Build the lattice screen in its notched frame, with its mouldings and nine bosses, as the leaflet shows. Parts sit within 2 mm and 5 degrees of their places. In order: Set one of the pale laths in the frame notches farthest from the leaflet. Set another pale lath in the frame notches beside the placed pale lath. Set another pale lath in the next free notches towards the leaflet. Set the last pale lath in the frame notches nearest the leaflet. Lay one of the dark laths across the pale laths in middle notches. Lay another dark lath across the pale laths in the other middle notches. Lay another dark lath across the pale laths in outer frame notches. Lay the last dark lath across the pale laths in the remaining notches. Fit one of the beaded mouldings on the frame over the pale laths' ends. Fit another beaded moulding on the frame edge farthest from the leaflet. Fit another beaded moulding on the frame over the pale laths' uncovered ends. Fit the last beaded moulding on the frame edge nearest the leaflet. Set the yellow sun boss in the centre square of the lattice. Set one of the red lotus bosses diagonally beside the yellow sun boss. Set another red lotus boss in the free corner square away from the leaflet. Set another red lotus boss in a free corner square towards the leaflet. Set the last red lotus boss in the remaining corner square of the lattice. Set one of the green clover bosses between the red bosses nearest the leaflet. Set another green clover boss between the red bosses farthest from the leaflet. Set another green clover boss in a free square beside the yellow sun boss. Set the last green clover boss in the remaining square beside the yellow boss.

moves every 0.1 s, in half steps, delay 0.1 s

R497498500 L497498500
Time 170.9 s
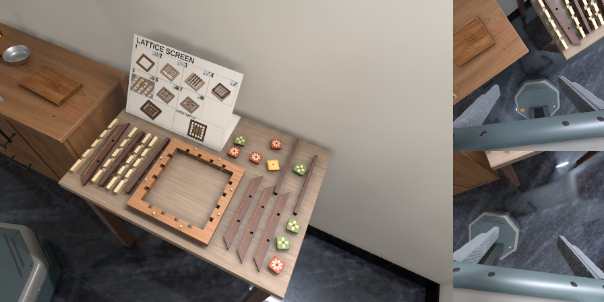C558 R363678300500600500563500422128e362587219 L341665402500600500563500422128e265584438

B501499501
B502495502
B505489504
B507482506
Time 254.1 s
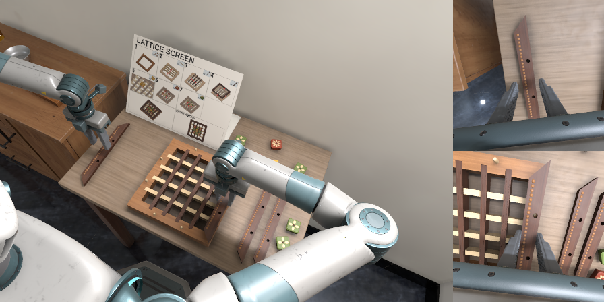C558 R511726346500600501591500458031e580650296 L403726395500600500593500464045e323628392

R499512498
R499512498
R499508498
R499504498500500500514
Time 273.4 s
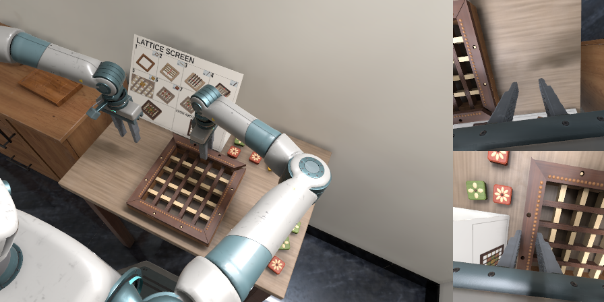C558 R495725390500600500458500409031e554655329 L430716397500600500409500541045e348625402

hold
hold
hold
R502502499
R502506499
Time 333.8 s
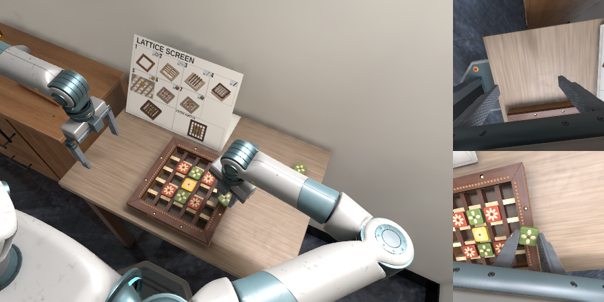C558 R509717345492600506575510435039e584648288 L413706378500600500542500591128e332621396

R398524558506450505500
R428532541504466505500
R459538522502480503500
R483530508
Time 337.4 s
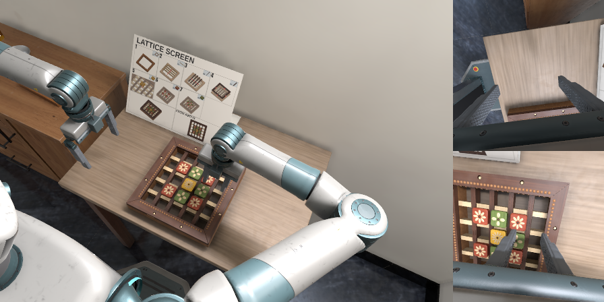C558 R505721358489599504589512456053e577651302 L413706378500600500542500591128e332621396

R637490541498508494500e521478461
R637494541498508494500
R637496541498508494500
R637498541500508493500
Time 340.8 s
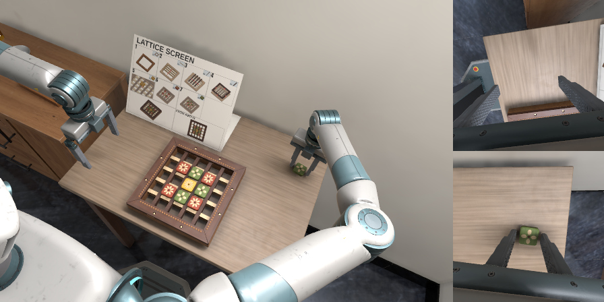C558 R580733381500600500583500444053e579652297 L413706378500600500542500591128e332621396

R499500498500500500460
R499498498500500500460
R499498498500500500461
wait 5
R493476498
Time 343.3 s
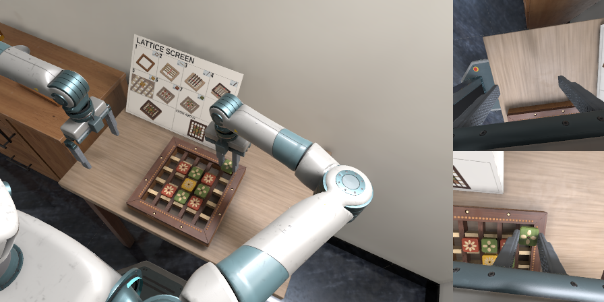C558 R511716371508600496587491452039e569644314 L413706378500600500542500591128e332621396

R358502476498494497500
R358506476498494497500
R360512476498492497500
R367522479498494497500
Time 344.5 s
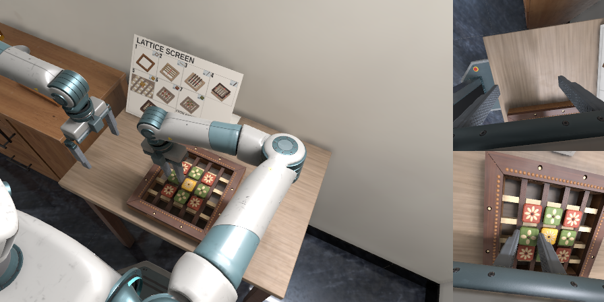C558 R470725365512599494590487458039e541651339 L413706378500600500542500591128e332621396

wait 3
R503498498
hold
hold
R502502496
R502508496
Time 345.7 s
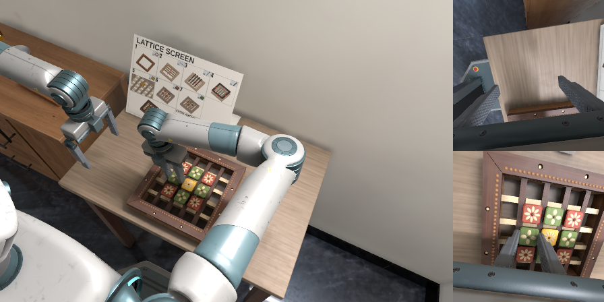C558 R471726365513599494590486458039e541652339 L413706378500600500542500591128e332621396

R500506497
R502504496501500502514
hold
hold
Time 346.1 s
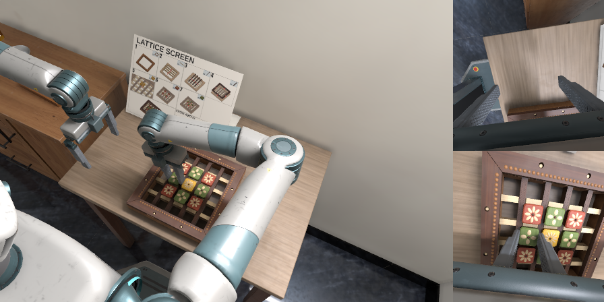C558 R471728365512599494590486458052e541653339 L413706378500600500542500591128e332621396

R502500499500500500500
hold
hold
hold
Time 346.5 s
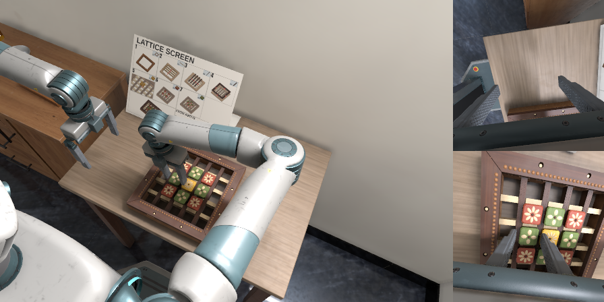C558 R471728365512599494590486458053e541653339 L413706378500600500542500591128e332621396

R508480494
R519462488501500502500
R547446476502500503500
R575440463501500504540
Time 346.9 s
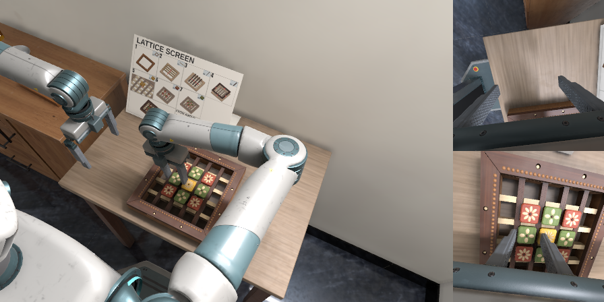C558 R472725364512599494590486458053e542652339 L413706378500600500542500591128e332621396

R600442453502500506540
R612446446502500506540
R617452442502500506540
R617454442502500506534e605470387
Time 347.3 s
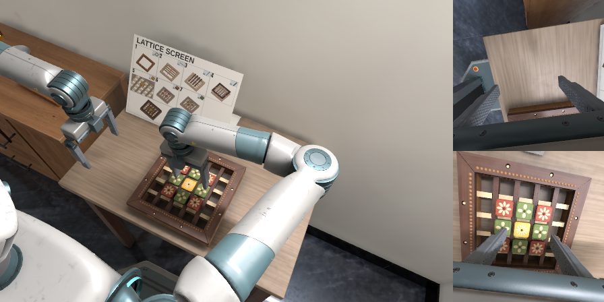C558 R487716357509599495590490458108e556646328 L413706378500600500542500591128e332621396

R619458441502500506500e600472377
R620462440502500506500e592470371
R620466440504500505500
R622466442504500505500
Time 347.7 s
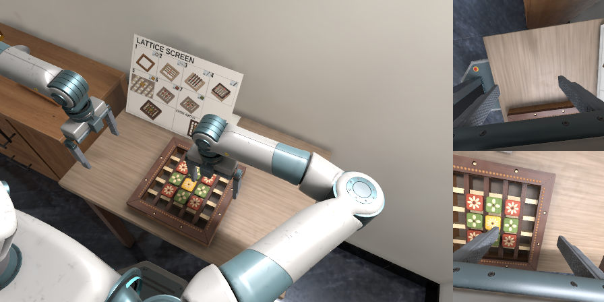C558 R506710349505600497591494458128e573641310 L413706377500600500542500591128e332621396

R620468440502500506500
R620472440502500506500
R616478444
R605488449502500503500
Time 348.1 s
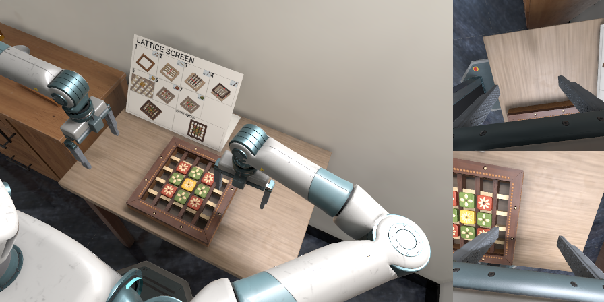C558 R525705340502600499591498458128e585639286 L413706377500600500542500591128e332621396

R581498461502500503500
R556508472
R532508483
hold
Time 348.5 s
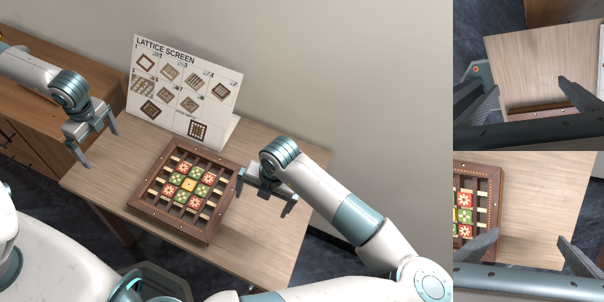C558 R538705334500600500591500458128e590639268 L413706377500600500542500591128e332621396

hold
hold
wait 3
R497498500
R496498501
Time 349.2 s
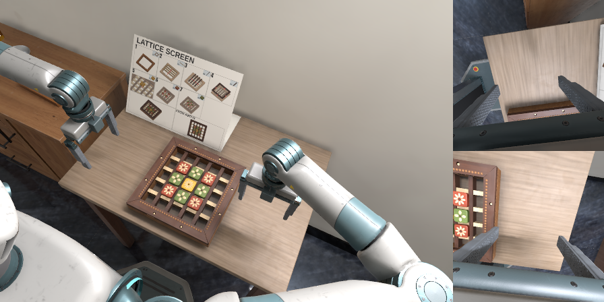C558 R539706333500600500591500458128e590640265 L413706377500600500542500591128e332621396

hold
hold
hold
hold
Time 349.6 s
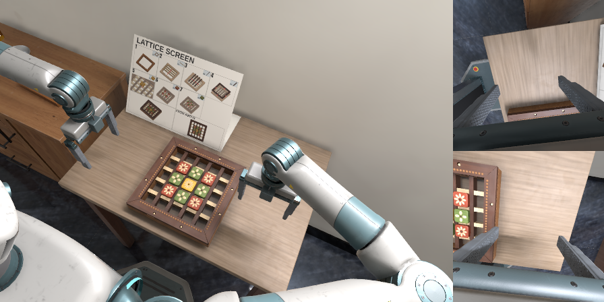C558 R538706334500600500591500458128e590640266 L413706377500600500542500591128e332621396

hold
hold
hold
hold
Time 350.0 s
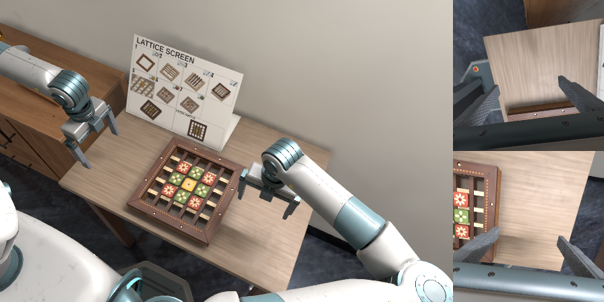C558 R538706334500600500591500458128e590640266 L413706377500600500542500591128e332621396

hold
hold
hold
hold
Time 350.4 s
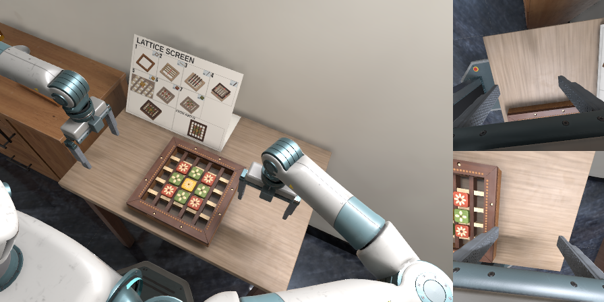C558 R538706334500600500591500458128e590640266 L413706377500600500542500591128e332621396

done
